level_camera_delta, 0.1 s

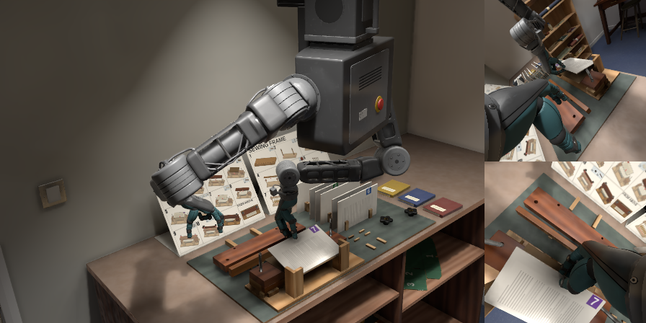R 115 923 1518, 37 80 -48, -48 60 64, 0, tips 15 40 123, 24 55 125, 6 55 126, -11 43 56. L -177 858 1471, 0 100 0, -96 0 -30, 86, tips 15 4 124, 24 -97 125, 6 -97 125, -10 -40 66. Base. Camera 1059, -2 39 92, 100 6 0

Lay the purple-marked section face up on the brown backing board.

R496524506497500498501t501514495i497490496m499492496r500500500 L500500500t500500500i500500500m499500500r500500500 B500500500
